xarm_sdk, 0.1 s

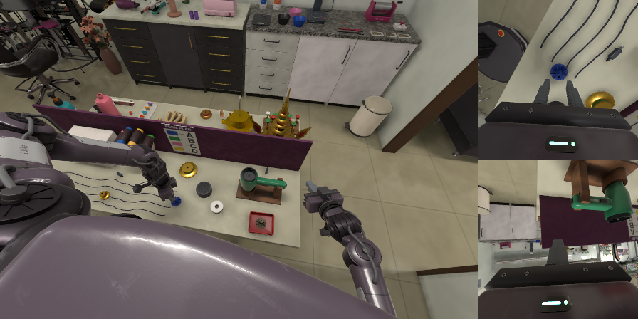R 511 -90 235, 75 44 -50, -51 86 0, 0. L 325 434 81, -1 -1 -100, 72 70 -1, 32. Base. Camera 119 30 884, 51 21 -83, 38 -93 0
right.set_servo_cartesian([511.2, -90.2, 234.8, -179.5, 60.1, -149.1])
right.set_gripper_position(0)
left.set_servo_cartesian([324.7, 434.1, 81.0, -179.5, 0.0, 134.2])
left.set_gripper_position(248)
base.move(0.0, 0.0, 0.0)

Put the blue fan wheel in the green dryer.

right.set_servo_cartesian([511.9, -90.5, 234.1, -179.5, 60.1, -149.1])
left.set_servo_cartesian([325.5, 436.5, 64.8, -179.7, -0.1, 134.2])
base.move(-0.1, 0.0, 0.0)
